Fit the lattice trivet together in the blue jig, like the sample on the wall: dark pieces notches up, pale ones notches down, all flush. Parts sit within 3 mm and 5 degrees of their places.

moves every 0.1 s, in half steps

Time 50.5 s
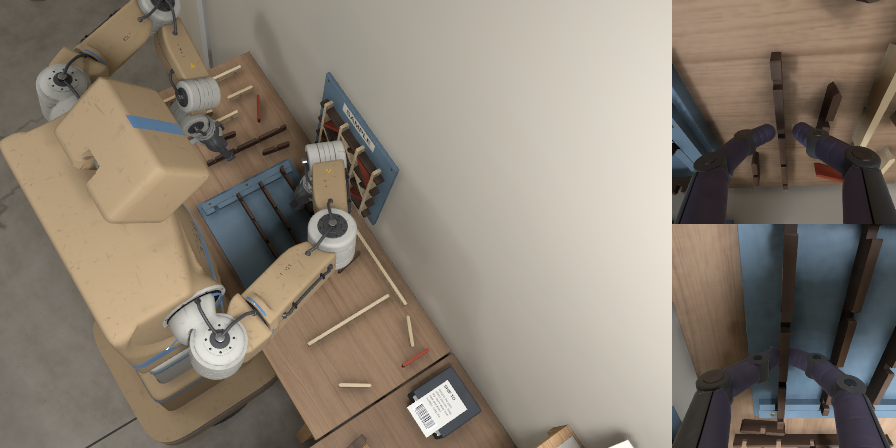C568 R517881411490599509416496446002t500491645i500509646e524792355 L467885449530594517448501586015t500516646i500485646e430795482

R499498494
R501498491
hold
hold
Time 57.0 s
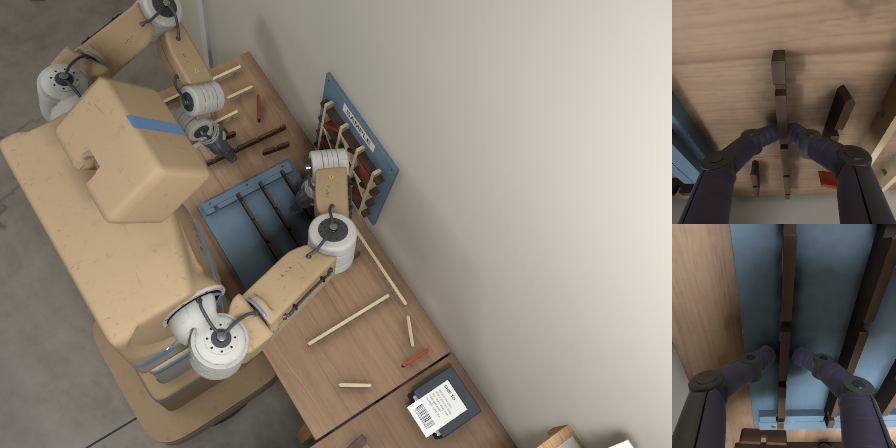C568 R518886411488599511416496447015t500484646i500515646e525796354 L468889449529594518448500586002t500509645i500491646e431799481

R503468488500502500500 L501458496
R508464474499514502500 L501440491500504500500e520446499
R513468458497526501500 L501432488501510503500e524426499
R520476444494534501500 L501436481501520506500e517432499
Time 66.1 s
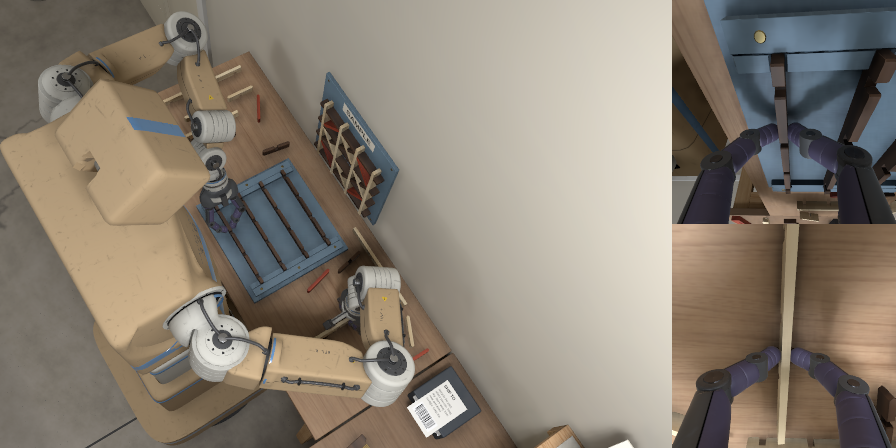C568 R545890341499600500446500584006t500489646i500512647e547795294 L471886396517592465585504552005t500511646i500489647e444804470

R497486501t500502499i500498499e502488504
R497478501t500509496i500487494 L497496501
R492468504t500516491i500475486 L496482502t500502500
R486460510t500521488i500469482 L494466508502498501500t500502500i500499500
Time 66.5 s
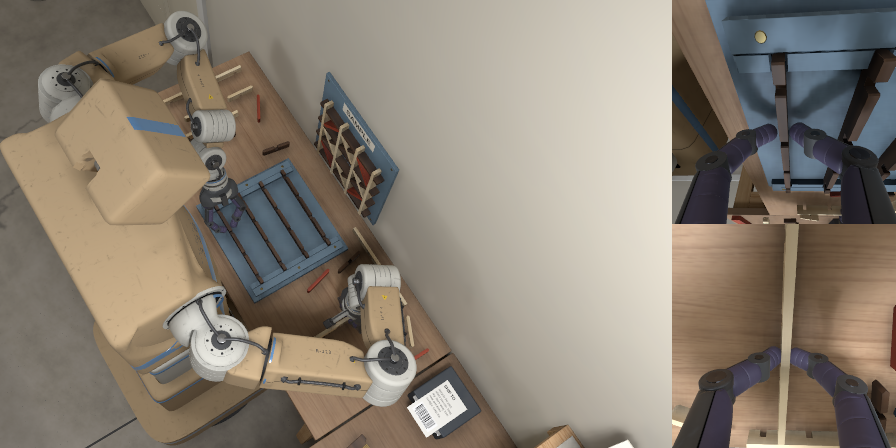C568 R545886341500600500446500584003t500491646i500511646e548792294 L471885396517592465585504552011t500514645i500486646e444803470

R477460523 L492458531501486506500i500499500
R467464536e506470538 L486458553502474511500t500502500i500499500
R455474547500500500500e505472554 L481468576502468516500i500499500
R447478554e502476566 L479476589502464518500
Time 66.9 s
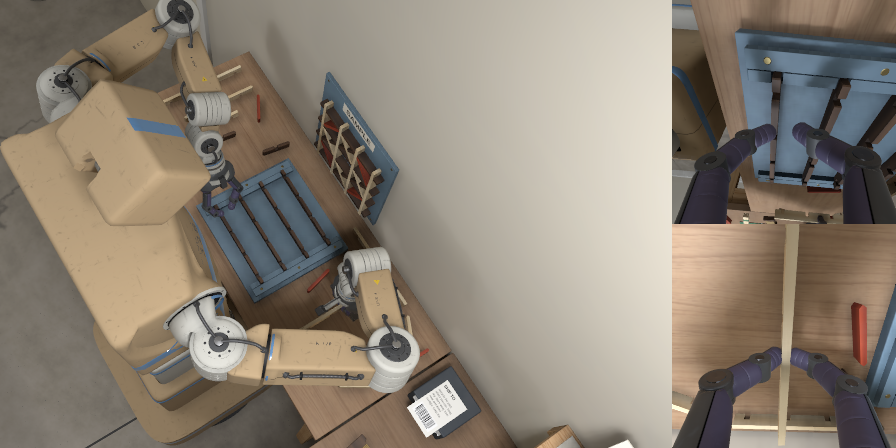C568 R539879347500600501446499584002t500492645i500510646e549787301 L468877406516594469575509565014t500516645i500485646e440795476

R443486556501500503500e498480568 L478486591502464516500
R443490556 L477488593503462517500
R443492556502500501500 L477492593503462517500
R443494556 L480492592504462515500
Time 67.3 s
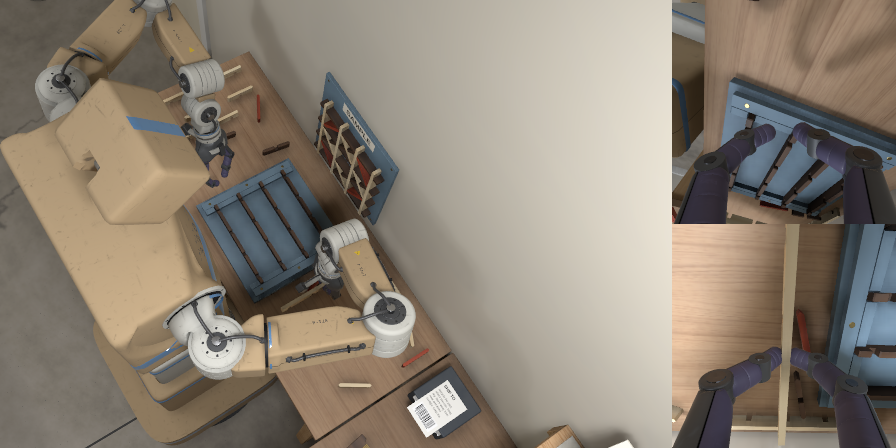C568 R528877359499600501446499584002t500492645i500510646e547785315 L464875426513596474554515583015t500516645i500485646e426789485

R446498556502500501500 L479496589506464513500
R446498556503500502500e478496569 L478496591506464513500e447480518
R450500551e476486565 L478496591506462513500e455480513
R457500543 L478498591506462513500e457486510
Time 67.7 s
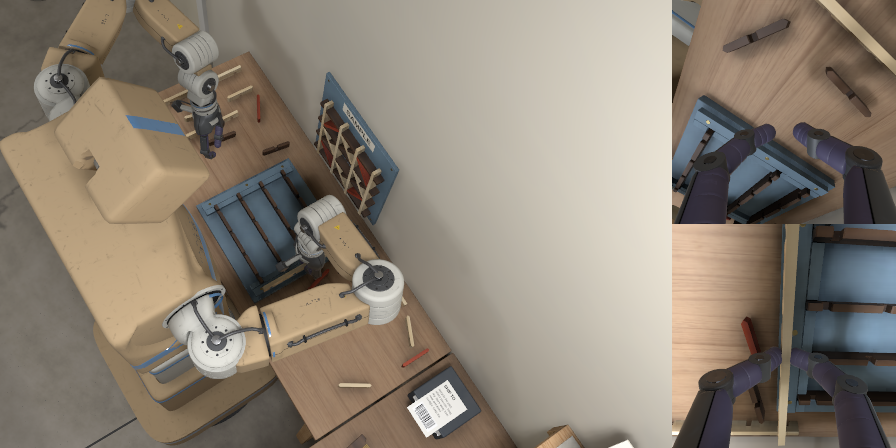C568 R517878371498600502446497584002t500492645i500510646e543784329 L460875445510597480529516594015t500516645i500485646e414785489

R462504535 L478500591507462512500e458488508
R470504528 L480498588508462510500
R479508517 L480500588508462510500
R490508508 L480500588508462510500
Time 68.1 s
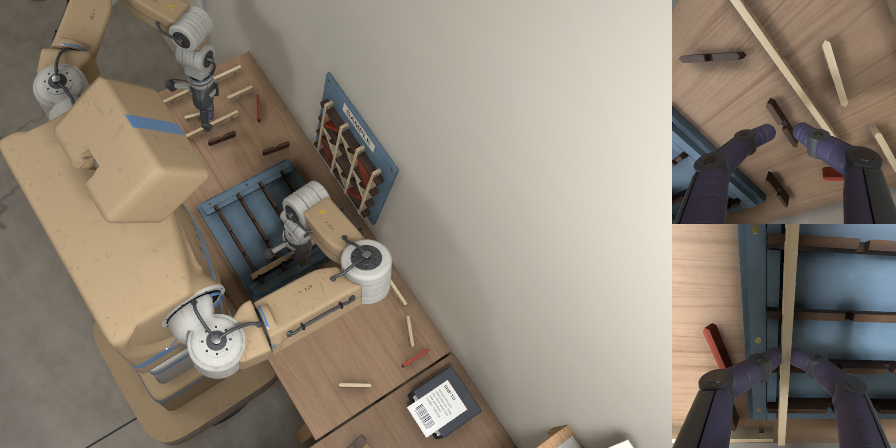C568 R511879378498600502446497584002t500492645i500510646e539785337 L455875465507599486500514599015t500516645i500485646e405783490

R497504501503500499500 L479502589508460510500
R498500499 L479504589508460510500
L479508589509462508500
L478512587510462507500
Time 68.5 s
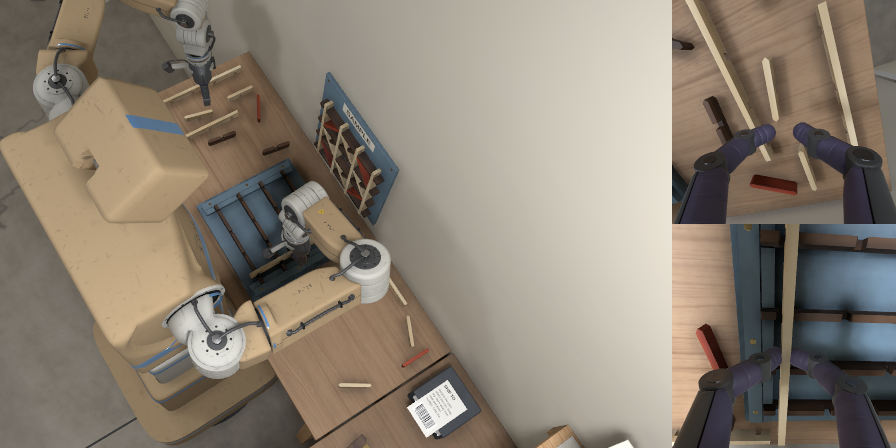C568 R510880378498600503446496584002t500492645i500510646e539786338 L451877484503600492472509596015t500516645i500485646e401783491

L480520580510462507500
L485526567508466506500
L491530542507474504500
L496528517506482502500
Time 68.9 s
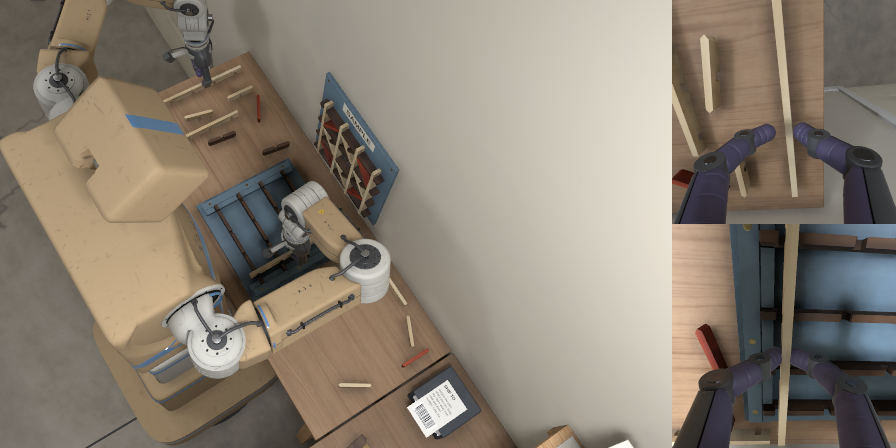C568 R510880378498600503446496584002t500492645i500510646e539786337 L448883498500600497450503586015t500516645i500485646e402786491

L499518502
L499504497503498499500
hold
hold
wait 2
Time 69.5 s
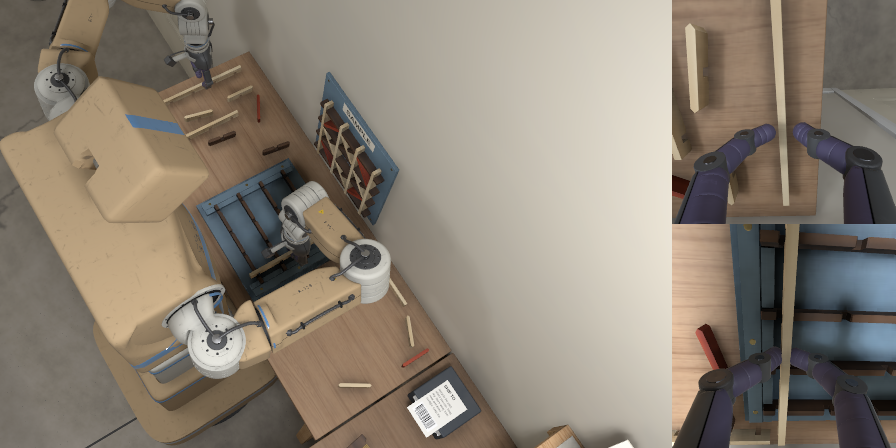C568 R510880378498600503446496584002t500492645i500510646e539786337 L448885499500600499447501585015t500516645i500485646e402787491

R502498494 L502496494
hold
L502496494
hold
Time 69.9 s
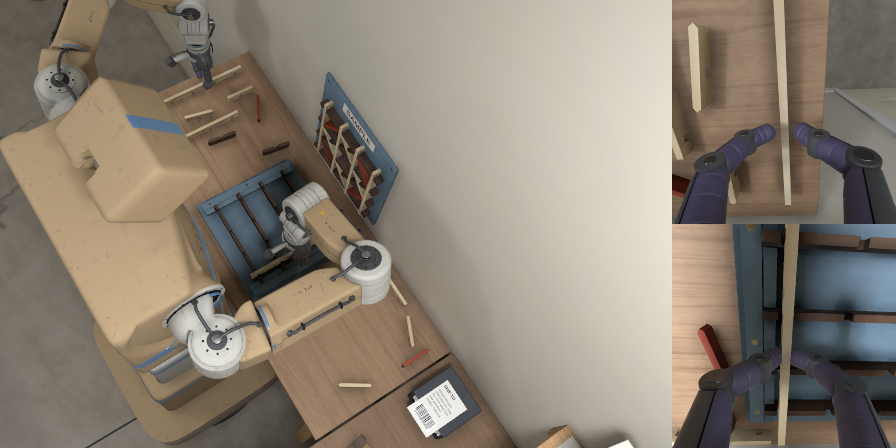C568 R511880378498600503446496584002t500492645i500510646e539786337 L448885499500600499447501585015t500516645i500485646e403787490

R498498496
hold
R501500496502500501500 L498498496502500501500
R502504494502502504500 L496500495503498499500
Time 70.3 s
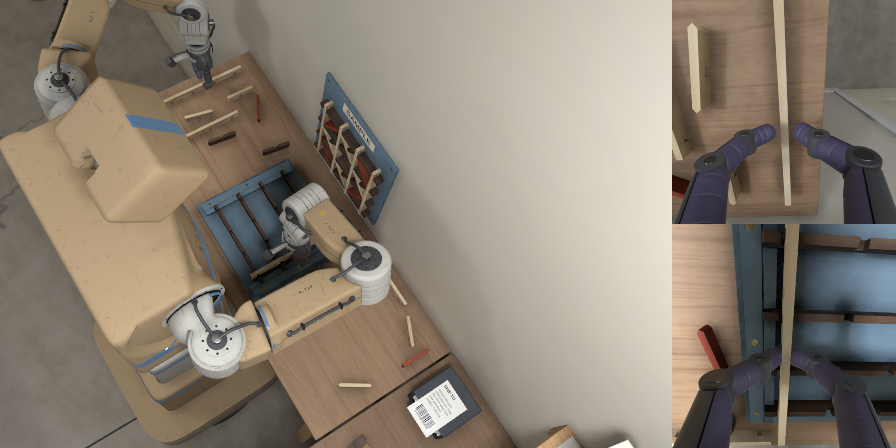C568 R511880378498600504446496584002t500492645i500510646e539786337 L448886499500600499447500585015t500516645i500485646e403787490

R502506494502502504500 L496502495
R501508496502500501500 L498504496
R499508497 L498506499
R499508497 L499506497
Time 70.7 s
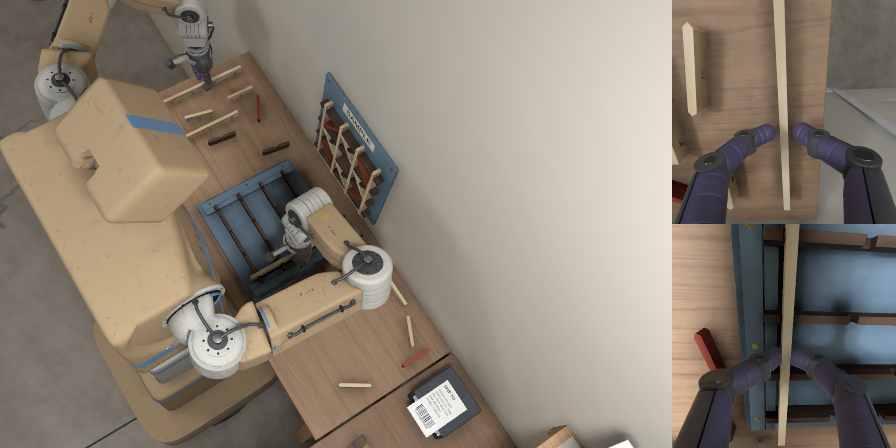C568 R511883377497600504447494584002t500492645i500510646e540788335 L448887499500600500446500584015t500516645i500485646e402788490

R499508497 L499506497
R499508497 L499506497
R499508497 L499506497
R499508497 L499504497
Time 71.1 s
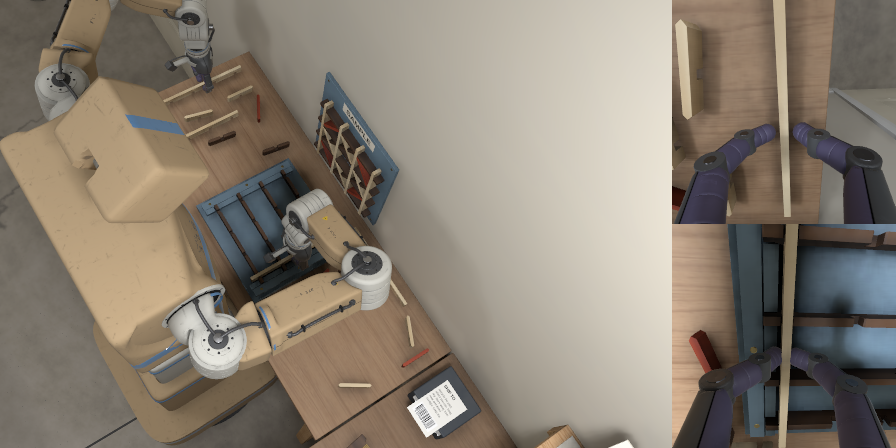C568 R511885377496600504447494584002t500492645i500510646e540790335 L448889498500600500446500584015t500516645i500485646e403789490

R499506497 L498502496
hold
hold
hold
R499498497
hold
hold
L499496497
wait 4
Rt500516492i500475487 L499498497t500497500i500504500
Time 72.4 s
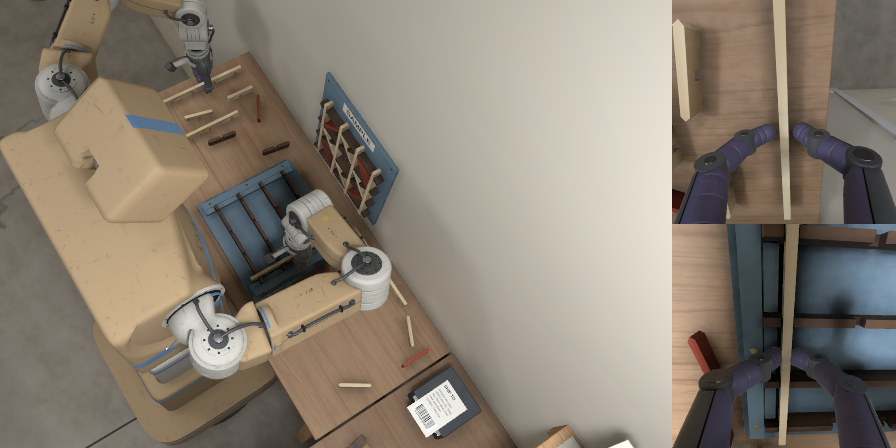C568 R511885377497600504447494584002t500492645i500511646e540790335 L448890498500600500446500584015t500516645i500485646e403790490

Rt500506497i500490496
Rt500499500i500501500 Lt500496500i500504500
Rt500497500i500503500 L499494497t500496500i500505500
Rt500495500i500504500 L499484497
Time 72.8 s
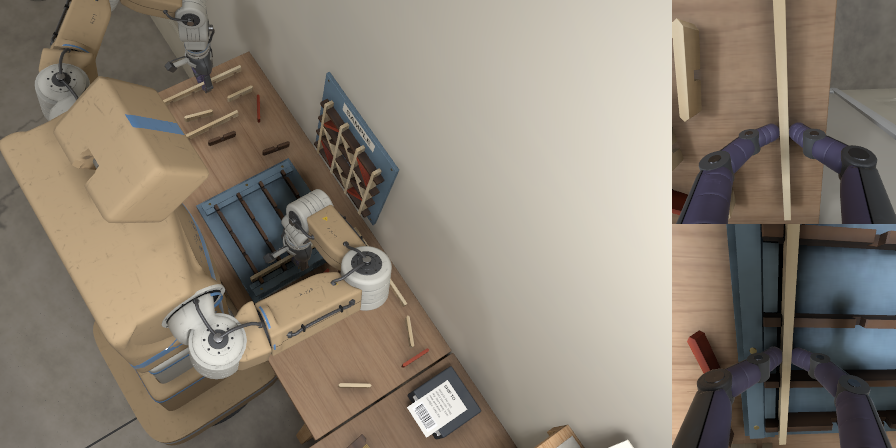C568 R511885378497600505447494584006t500491645i500513647e540790335 L448890498500600500446500584007t500512645i500489647e403790490

R499496497t500490500i500507499 L502474494t500496501i500505500
R499482497t500489501i500506500 L504464486t500494497i500511495
R502468497502502501500t500491501i500503500 L509458475t500486493i500522488
R512462496503514499500t500498500 L518462455t500480488i500530481
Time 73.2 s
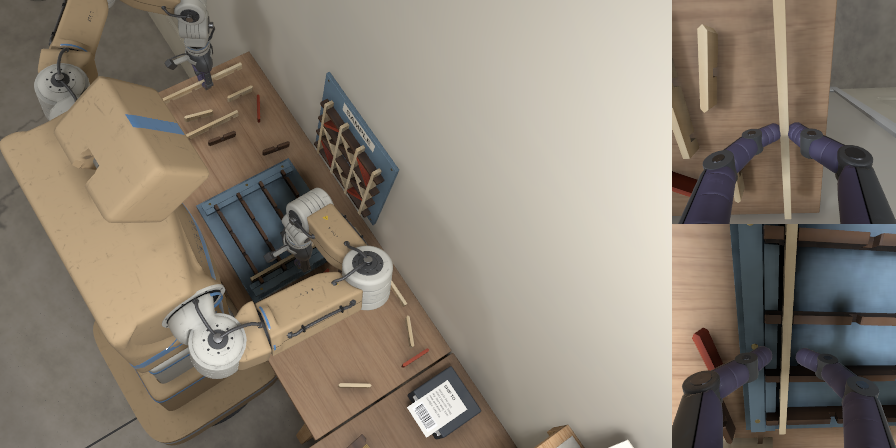C568 R511883377497600505447494584021t500481646i500519646e540788335 L449885497501600500446500584003t500511646i500491647e402787491

R522462493504526498500t500501500 L528468437
R534468492506532499500 L533478426t500480490
R544474491507536500500 L533484421t500481490i500529483
R552482491507538500500 L534488417497502501500
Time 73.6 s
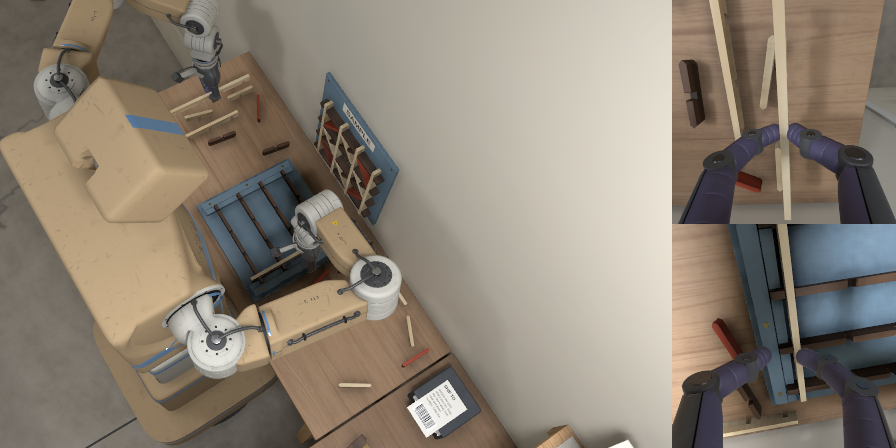C568 R518876377499600509466491594022t500481646i500519646e543785328 L455879483500600500446500584002t500510645i500492646e408786490

R553486489508540498500 L535490418e557498490
R553490489508538498500 L535492418e562494486
R553492489507538500500 L535492418498500499500e567490482
R554494491509538501500 L535492418e564492480
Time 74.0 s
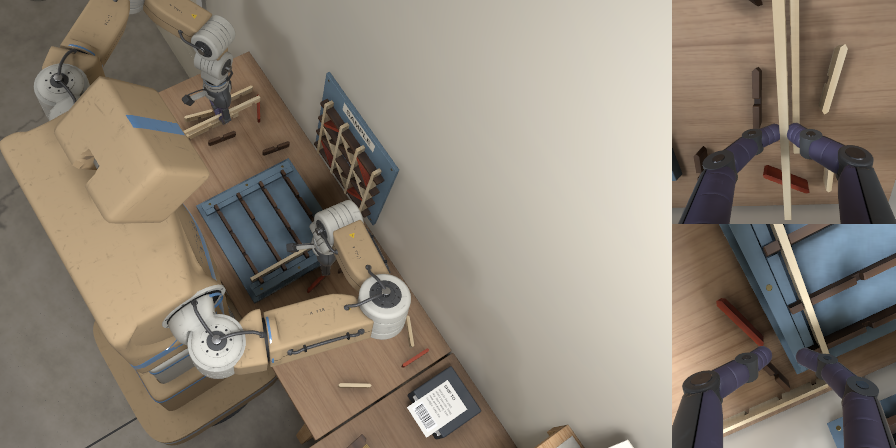C568 R529874375502599514493486599021t500481646i500519646e546784320 L463878466501600499447501585002t500510645i500492646e419785488

R554496488509538501500 L534494420e567500475
R555496489511538502500 L535496418e568500471
R554496491511538502500 L535496418498500499500e572492464
R554500491511538502500 L534498417e574490458
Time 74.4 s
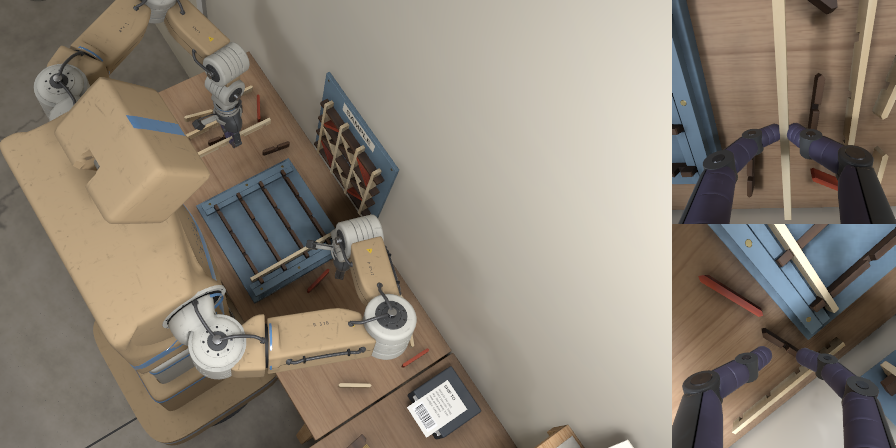C568 R541874374505598520520480596021t500481646i500519646e548785311 L470878450501600499446502584002t500510645i500492646e434784481

R553500489511538502500 L533498418498500499500
R552502491509538504500 L534498420
R552504491511538505500 L534498420
R552506491512536503500 L530500426498500499500
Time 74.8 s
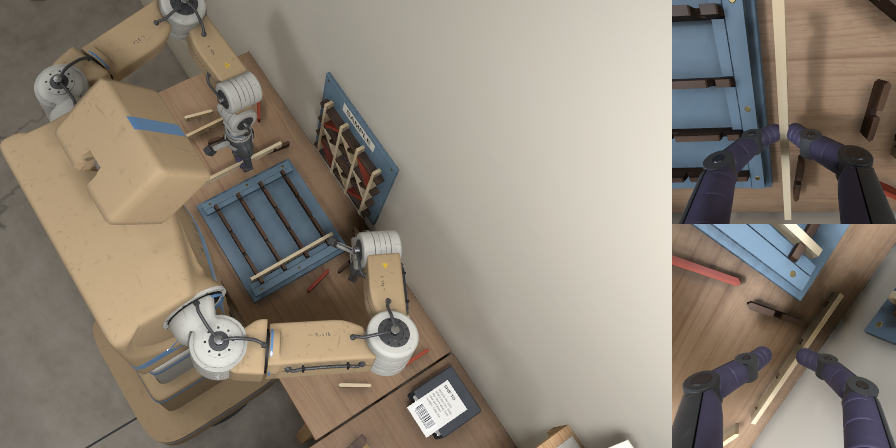C568 R552875372508597525546474585021t500481646i500519646e548787305 L478878433501600498446502584002t500510645i500492646e447785472

R552512491512536503500 L529502431
R545520494511536505500e498516484 L524502442
R537528496513536506500 L518504452498500499500
R521530497511530505500 L511506469
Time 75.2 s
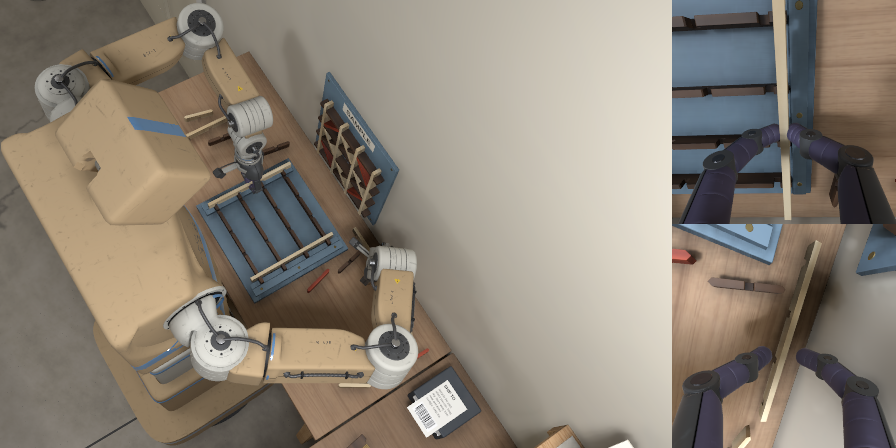C568 R562879371511595530567470568021t500481646i500519646e548791300 L483879420501600498446503584002t500510645i500492646e456787462

R507528497508524503500 L505508482
R498516499504514501500
L498500499
L497498501
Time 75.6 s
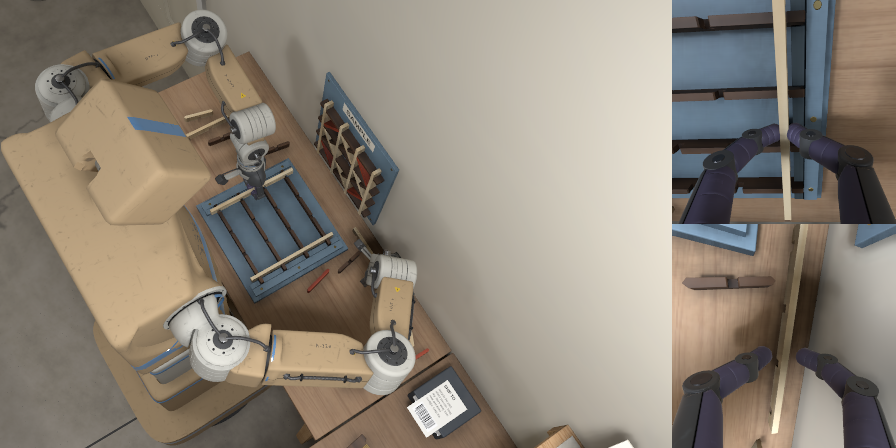C568 R564883370513594532575469559021t500481646i500519646e548794299 L484880418502600497446503584002t500510645i500492646e457788460

hold
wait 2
R494496501 L496498502
R493496503 L493498503
hold
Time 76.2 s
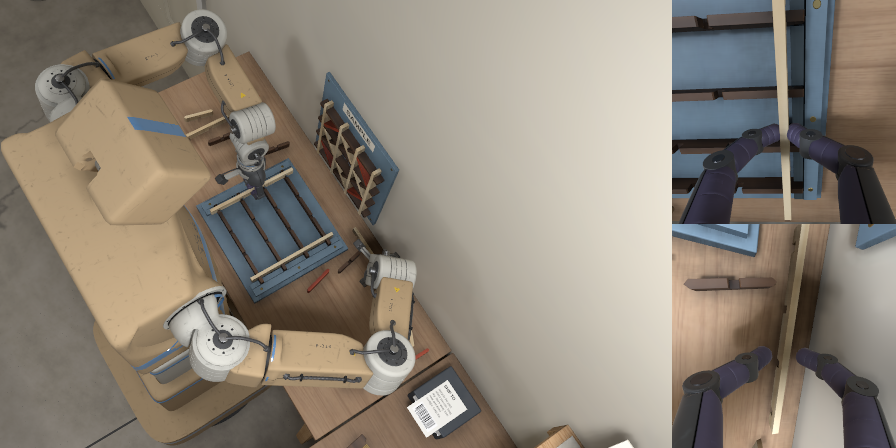C568 R563883371513594532574469559021t500481646i500519646e548795299 L484880418502600497447503584002t500510645i500492646e457789461

hold
hold
R496498502 L497498501
R497502505 L499500502499500497500
R496504507 L499500502498500496500
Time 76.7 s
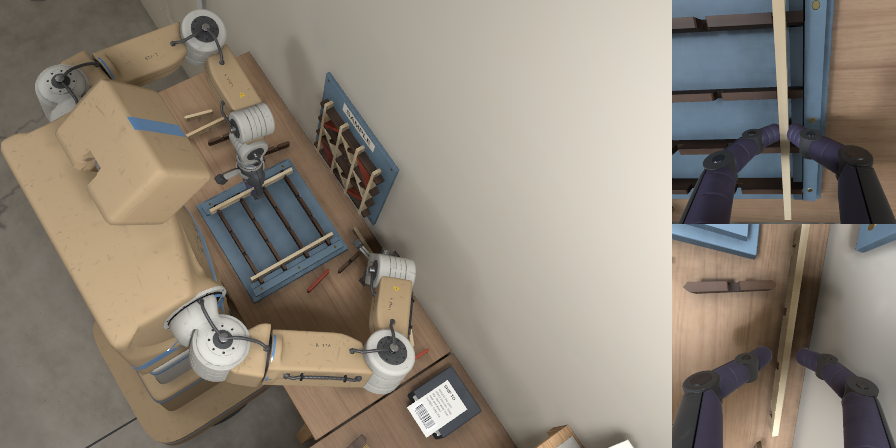C568 R563884371513594532574469559021t500481646i500519646e548795299 L484880418502600497447504584002t500510645i500492646e456789461

R496506507 L499502502
R498506506 L497506501
R499508504 L497508501
R498508503 L497508501
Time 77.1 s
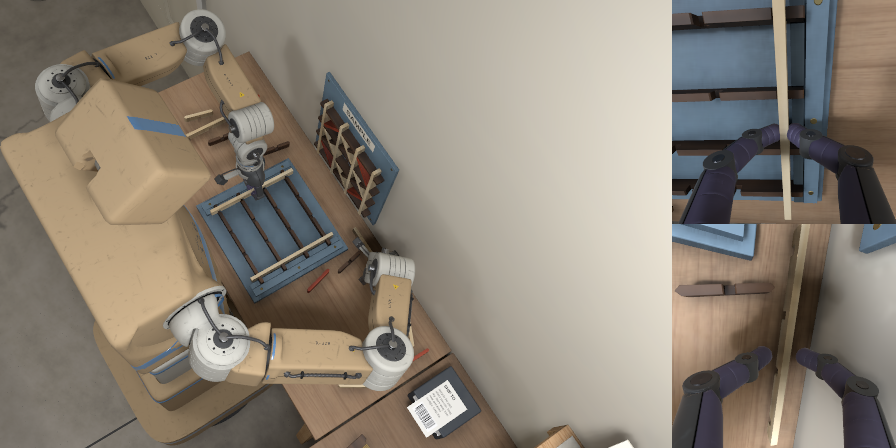C568 R563886372513594532574469559021t500481646i500519646e547796301 L484882418503600496447505584002t500510645i500492646e456790461

R498508503 L497508501
R499508504 L496510499
R499508504 L497510501
R497508505 L497508501
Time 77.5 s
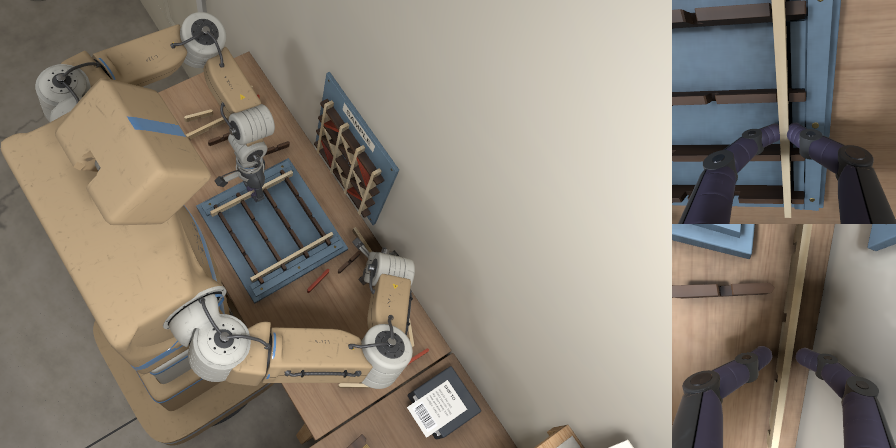C568 R564888373513594532574469559021t500481646i500519646e547798302 L484884418503600496447505584002t500510645i500492646e456792461

R498506503 L497506501
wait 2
R497496501 L497500501
hold
Rt500504500i500496500 Lt500488495i500519491
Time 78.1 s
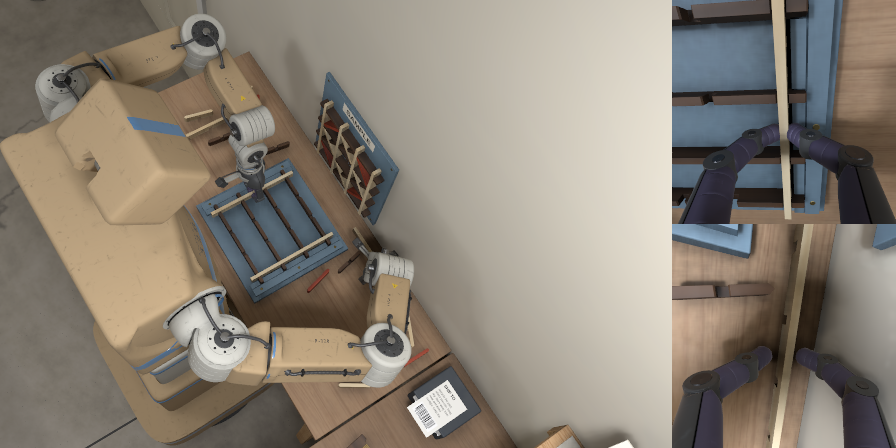C568 R564889374513594532574469559021t500481646i500519646e547798303 L484885418503600496447505584001t500510645i500492646e456792461

Lt500498499i500504499
Rt500504500i500496500 Lt500502500i500499500
Rt500504500i500496500 Lt500504500i500497499
Rt500504500i500496500 Lt500504500i500497499
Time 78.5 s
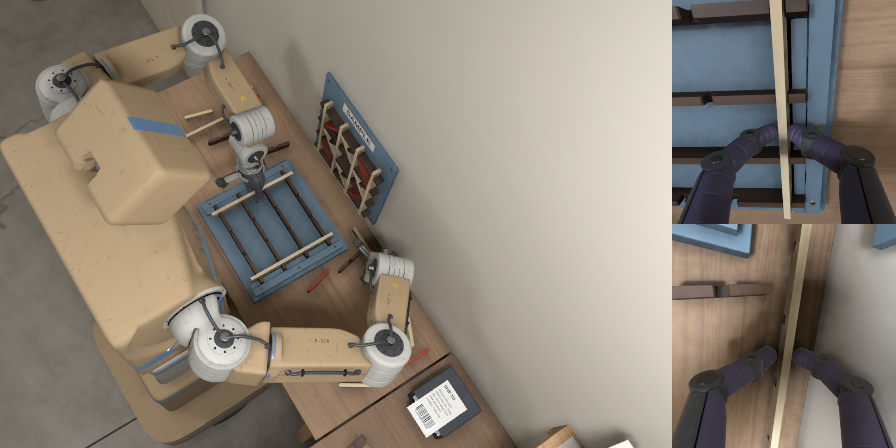C568 R564889374513594532574469559012t500486646i500514646e547798303 L485885418503600496447505584006t500511644i500489647e456792461

Rt500504500i500496500
Rt500504500i500495500 Lt500504501
Rt500504500i500495500
Rt500505498i500492497 Lt500504501
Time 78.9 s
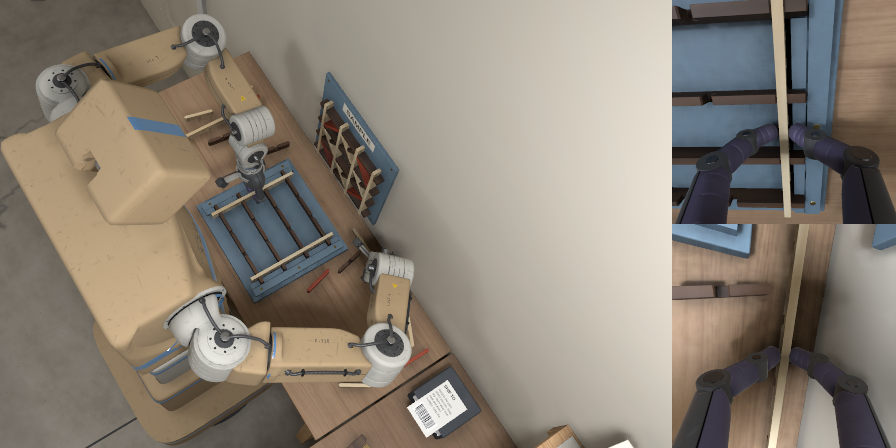C568 R564889374513594532574469559005t500489646i500511647e547798303 L485885418503600496447505584010t500513644i500487646e456792461

Rt500512494i500481490
Rt500519489i500471482 Lt500504502
Rt500520489i500471483
Rt500520489i500471483
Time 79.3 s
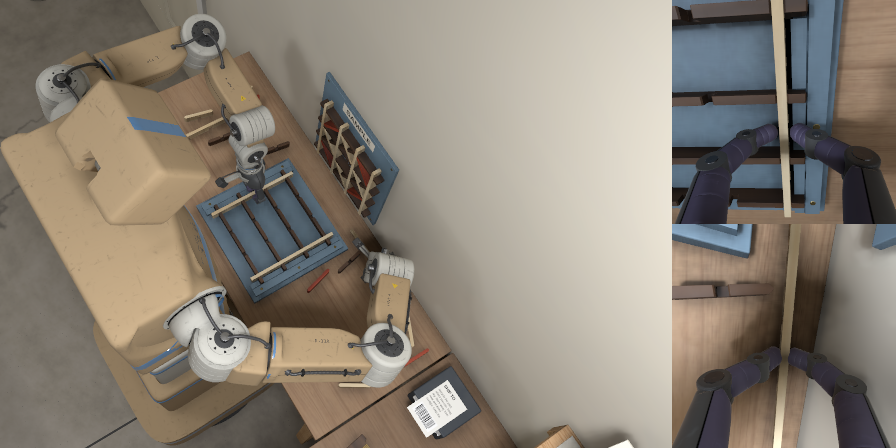C568 R564890374513594532574469559002t500491645i500509646e547798303 L485885418503600496447505584011t500514645i500487646e456792461

R497498501
Lt500504502
hold
R496490499 L494494501
R496474499 L493482503t500505501
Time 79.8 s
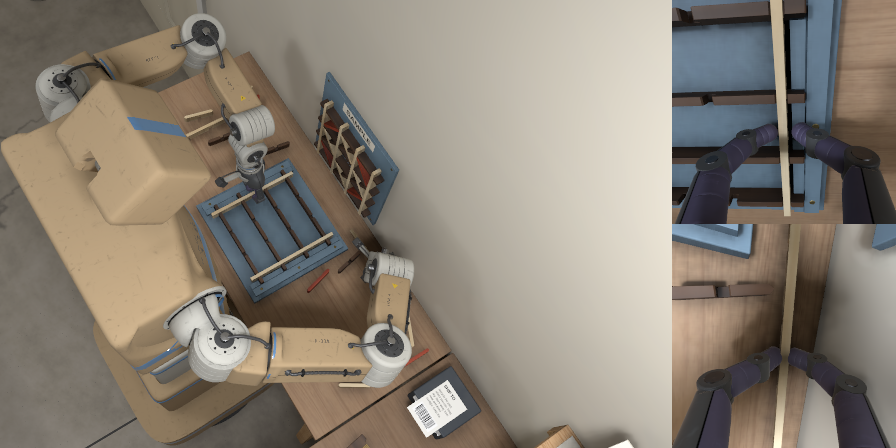C568 R564889374513594532574469559002t500491645i500509646e547798303 L484885418503600496447505584013t500517646i500487646e456792461

R494458498500496500500 L489468509t500503500
R489446498497490501500 L478462526t500498499i500498500
R479440498493482500500e506458509 L460466546e470470542
R468436501489472498500e507452519 L444476566502500501500t500498500
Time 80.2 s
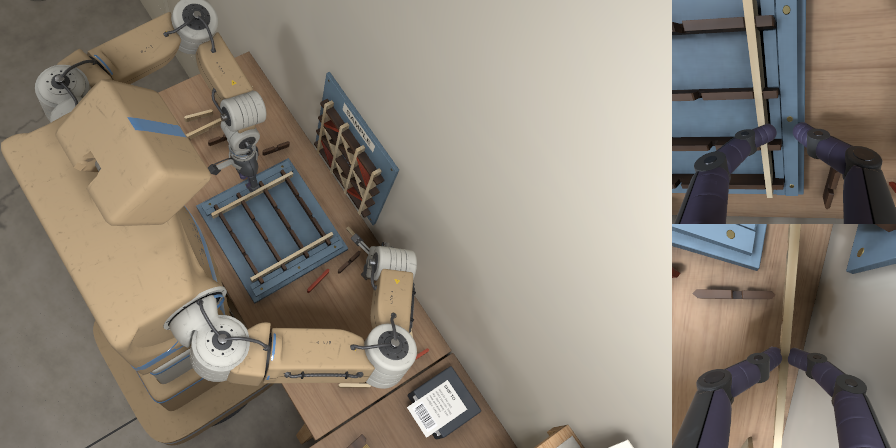C568 R561878373511594531568470567002t500491645i500509646e548792301 L479878425503600497447505584014t500516645i500485646e452787467

R456440502488466497500 L431486579
R445452504487464498500 L429494582502500504500
R438462507487464498500 L431496582
R432468508487464498500 L431500582
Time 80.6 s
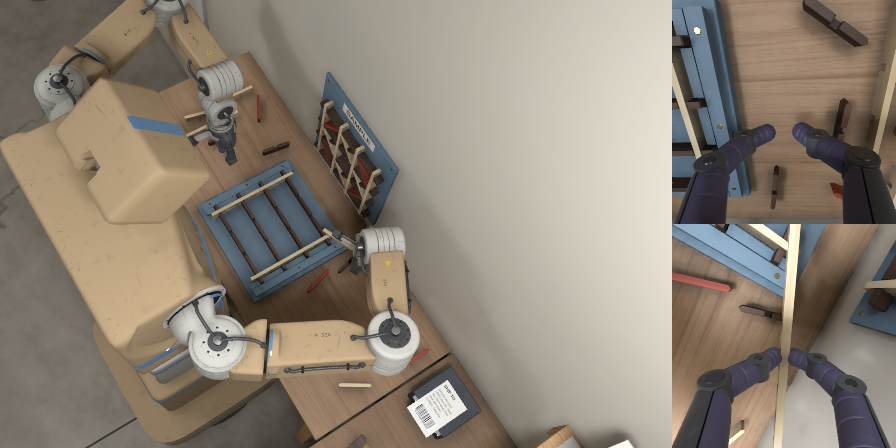C568 R550869374506597525549476584002t500491645i500509646e549785305 L465877442502600498447503584015t500516646i500485646e436784480

R430476511488464499500 L430504580503500502500
R429480513489462502500 L431508579
R428484514489462502500 L436512575503500502500
R428486514489462502500 L445518564
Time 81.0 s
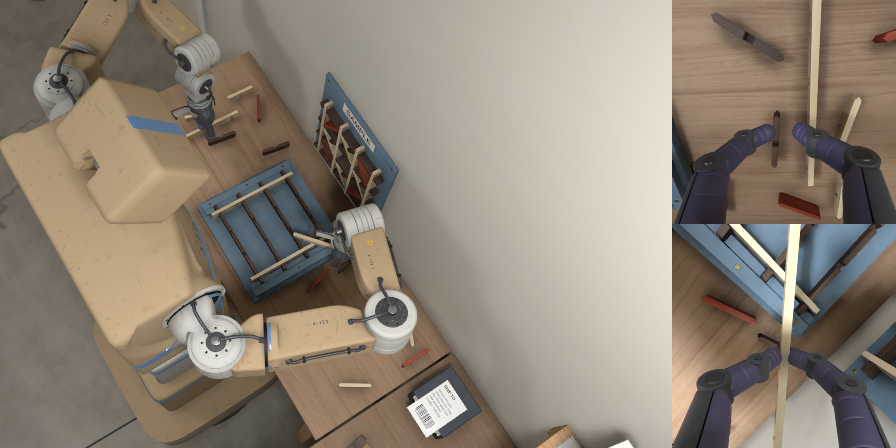C568 R535866377500598518525483595002t500491645i500509646e548781314 L451880459501600499447501585015t500516646i500485646e416785488

R430490516491464503500 L459520547e450504510
R430494518492464504500e484486557 L476524525502500501500
R432498519492464504500e482484560 L491520511
R432498519493462503500e474478564 L497510501502500501500
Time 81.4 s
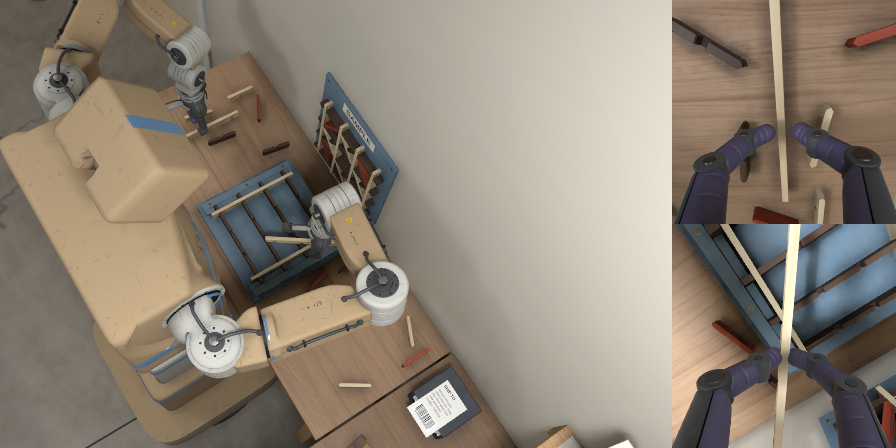C568 R521865381494599511499489599002t500491645i500509646e545778325 L447885464500600499447501585015t500516646i500485646e409786490

R432502522494462506500e475488560
R433504525494462506500e471496562
R435512526496462507500e467508560
R441520528496464507500
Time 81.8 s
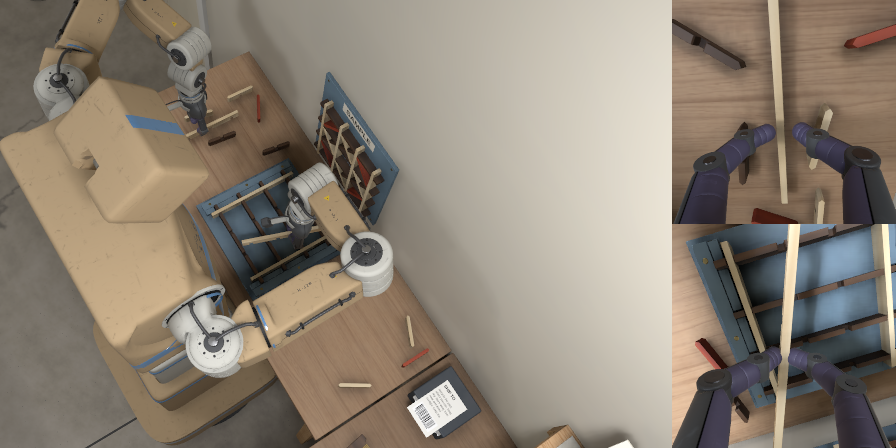C568 R507867387488599504473493596002t500491645i500509646e539777338 L447885464500600500447500585015t500516646i500485646e410787490

R452532528497464508500
R469546525497464508500
R486552517497468508500
R497542508498476506500
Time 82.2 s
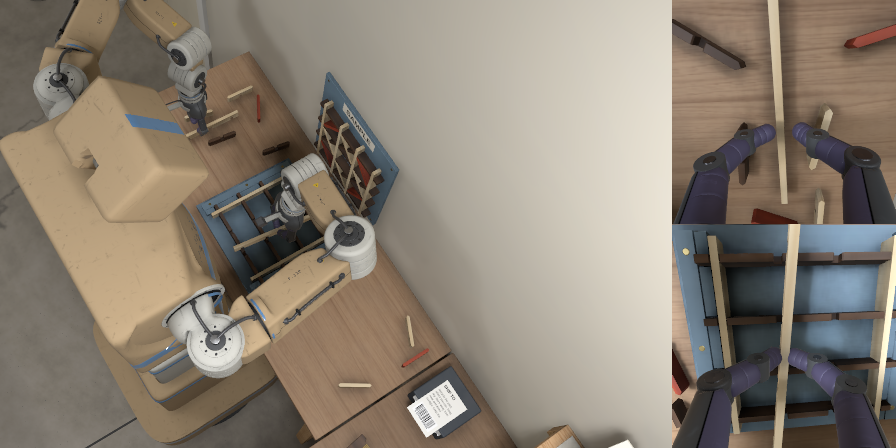C568 R502877391482598497451493587002t500491645i500509646e532783347 L447885464500600500447500585015t500516646i500485646e410787490

R499530502501484503500
R499514497502492501500
R499502497
hold
hold
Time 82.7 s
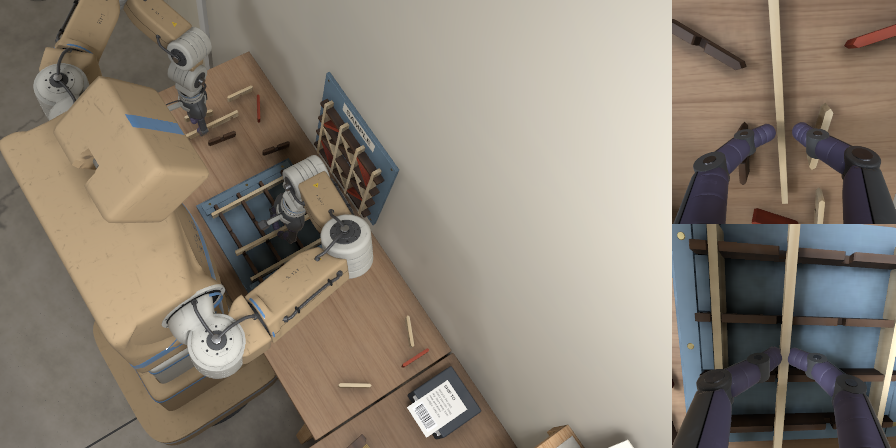C568 R502880392481598497446492584002t500491645i500509646e531786349 L447885464500600500447500585015t500516646i500485646e410786490

hold
hold
R502498494 L502496494
R503498492
hold
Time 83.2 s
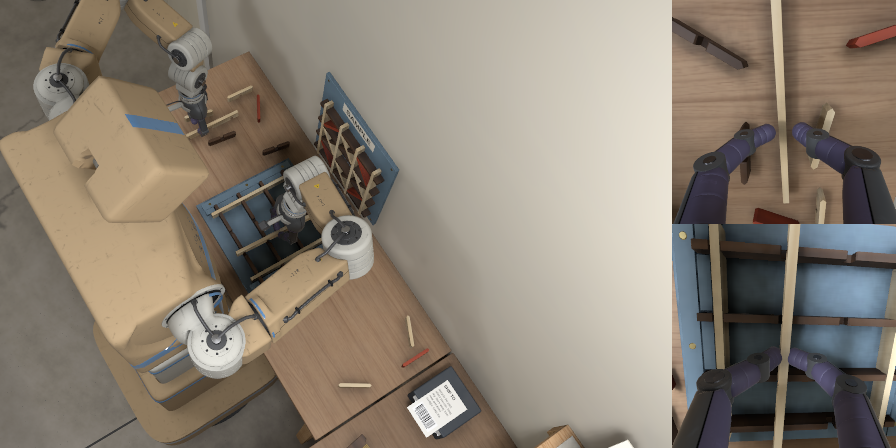C568 R502880391481598497446492584002t500491645i500509646e531786348 L447885464500600500447500584015t500516646i500485646e410787490

hold
hold
L499498497
R499498497500498500500 L501502496
R499500497498496499500 L501506496
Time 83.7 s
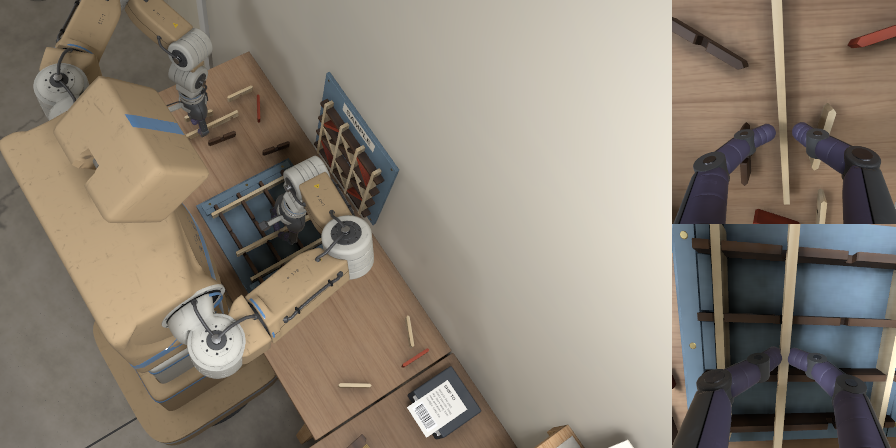C568 R502880391481598496446493584002t500491645i500509646e531786348 L447885463500600500447500585015t500516646i500485646e410787490

R499500497497494501500 L499508497
L499508497
L501506496
R499500497 L501502496
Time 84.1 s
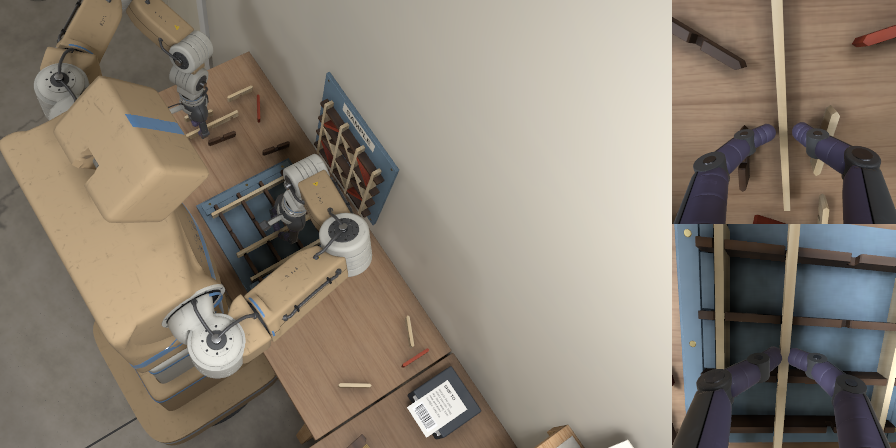C568 R502880391481598495444494582002t500491645i500509646e530786350 L448887463500600500447500584015t500516646i500485646e411788489

R499506497 L499502497
R499510497 L499502497
R499510497 L499502497
R499510497 L499502497
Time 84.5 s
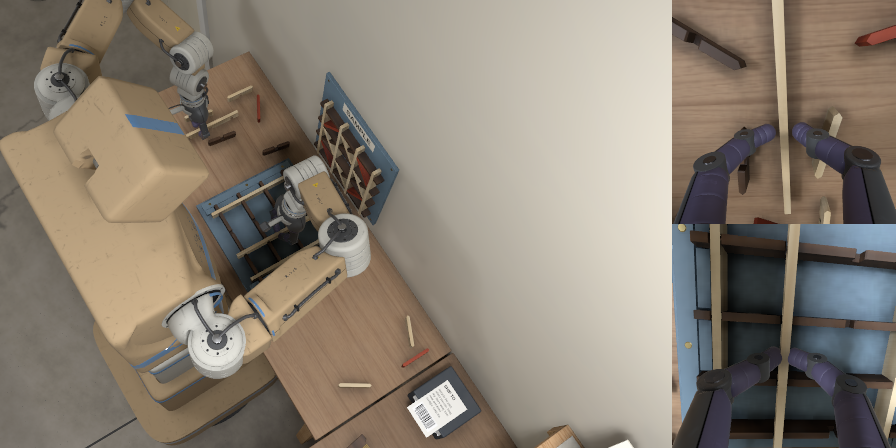C568 R502883391481598495444494582002t500491645i500509646e530787350 L448888463500600500447500585015t500516646i500485646e411789489

R499510497
R499508497 L499502497
R498508496 L499502497
R498508496 L498502496
